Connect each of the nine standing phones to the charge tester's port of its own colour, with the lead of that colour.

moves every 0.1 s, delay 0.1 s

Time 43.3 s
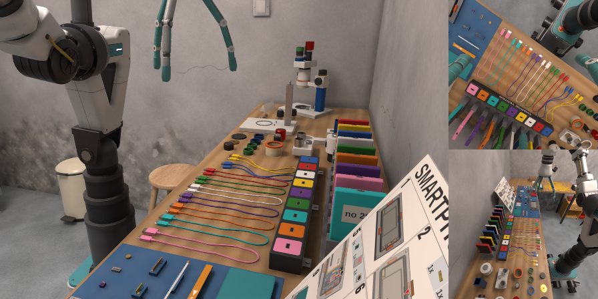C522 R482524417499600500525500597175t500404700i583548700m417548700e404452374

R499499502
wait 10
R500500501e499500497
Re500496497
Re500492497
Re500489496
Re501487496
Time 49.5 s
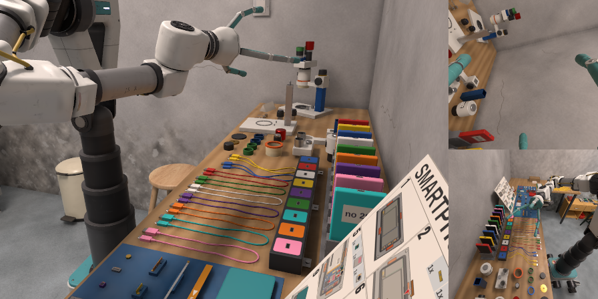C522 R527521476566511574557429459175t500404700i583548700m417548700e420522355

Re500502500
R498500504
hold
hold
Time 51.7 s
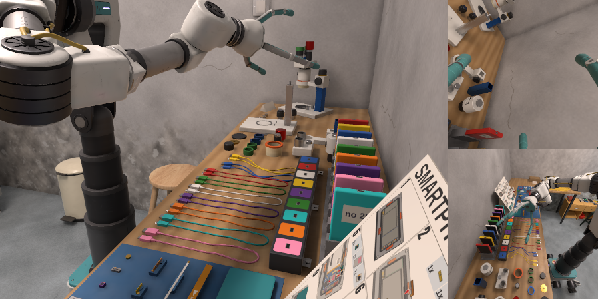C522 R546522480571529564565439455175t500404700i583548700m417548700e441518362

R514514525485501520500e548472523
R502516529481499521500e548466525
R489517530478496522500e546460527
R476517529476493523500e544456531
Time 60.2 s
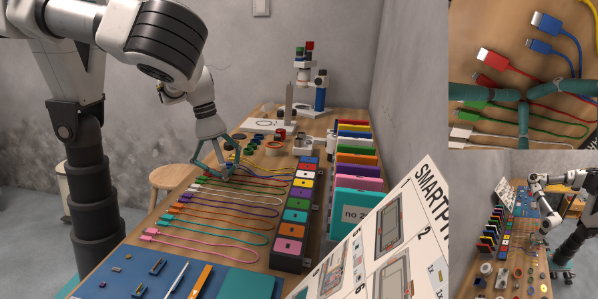C522 R501610458525597492591474467011t500489666i511506667m490506667e479509378

R501492507t500497503
R504492518t500498502e508495515
R506493525t500500499
R506495526t500501499
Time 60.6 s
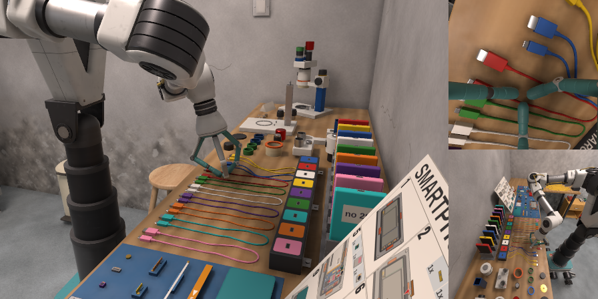C522 R502607462525597492591474467013t500486669i511506667m489506667e481508382

R505500521500501500500
R503505514
R501508508
R500509503
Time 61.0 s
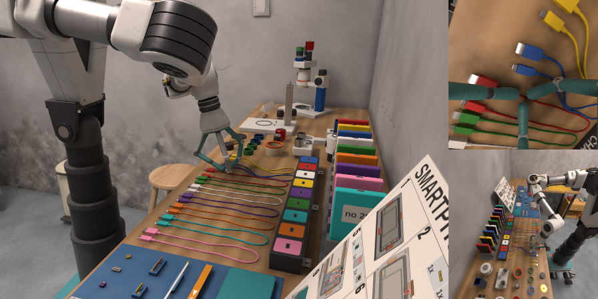C522 R503609468524597491591474466012t500487668i511506667m489506667e483510388

R498506497
R497503492
R496502487
R495501486e495497487
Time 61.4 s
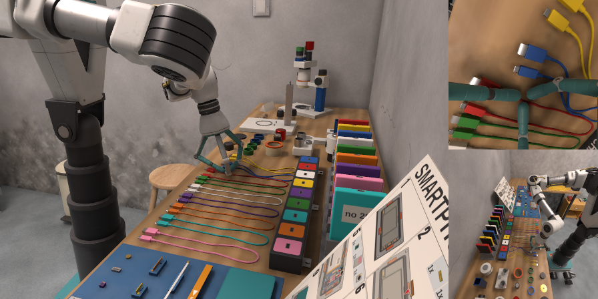C522 R503610465525597491591474466011t500490666i511506667m489506667e482510386

R496498490t500497502
R497494496t500496503
R499494499
Rt500497502
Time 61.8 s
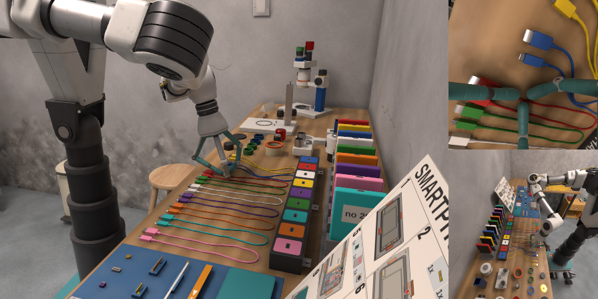C522 R502609463524597491591474466013t500487668i511506667m489506667e481509383

Rt500500499
Rt500501499
Rt500502499
hold
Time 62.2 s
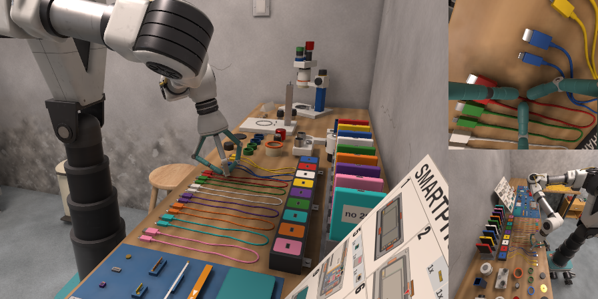C522 R502608463524597491591474466012t500487668i511506667m489506667e481509383

R499494502500500501500t500498500i502502500m498501500
R497485502501500504500
R495480502503500509500m498501500
R492483502505500514500
R491487503506500518500
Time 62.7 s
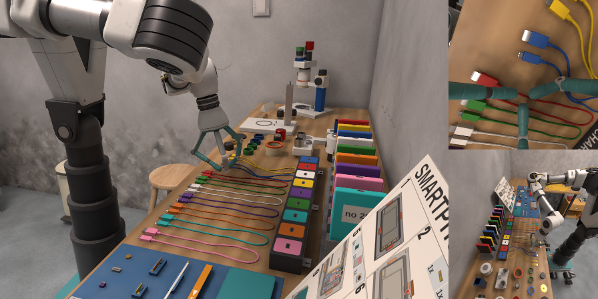C522 R501604464518598493592481466017t500485668i513508668m487507667e481505381

R490491504507500521500e496492490
R489493505508500522500t500502499i498499499m502499499e496495491
R489494504508500522500t500507496i493495496m508496496
R490494503508500520500t500502499i498498499m502499499
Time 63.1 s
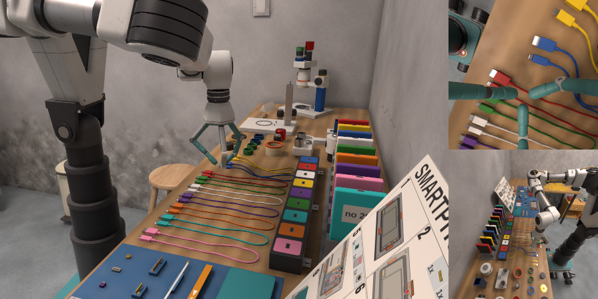C522 R495601465491600503593509466012t500487667i511507666m489506666e480503378

R491495504507500518500t500507496i493495496m507496496
R492495504506500515500t500498502i502502502m497501502
R493496503504500512500t500498502m498501502
R495497502503500508500i504503503
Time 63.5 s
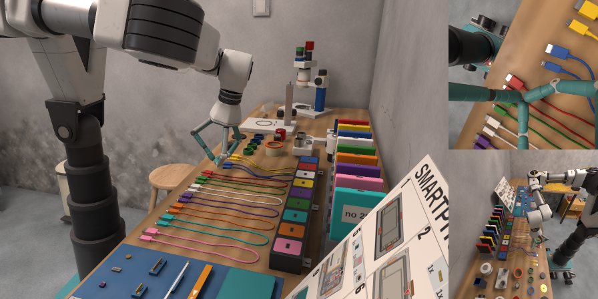C522 R491600467474596510590528467005t500490665i508504665m492504665e479506377

R497498502502500505500
R498499501501500503500
hold
hold
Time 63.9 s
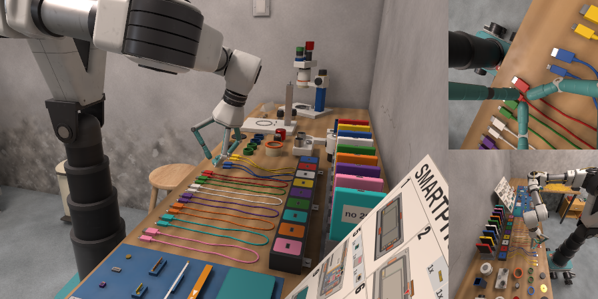C522 R490599467468594512588534468011t500488667i510506667m490506667e479506377

hold
R500510501499495500500
R501520500499491500500
R501525500499491500500
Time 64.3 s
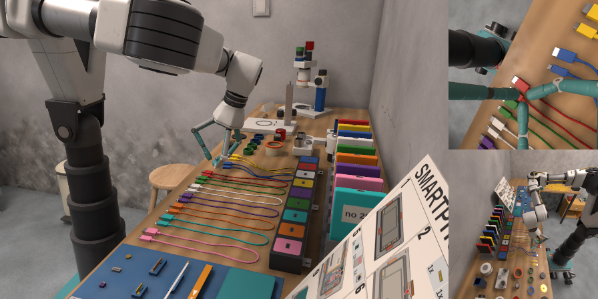C522 R490602467467594510590534472011t500488667i510506667m490506667e479508378

R500521501500494500500
R499515501
R497509502
R497504502
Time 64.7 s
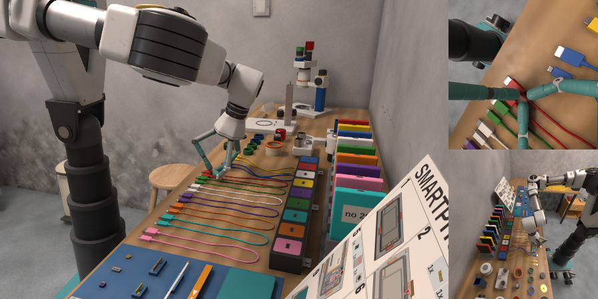C522 R490608466467594509591535476011t500488667i510506667m490506667e479512380

R496503502
R497504502
R497507502e500501501
R498509501
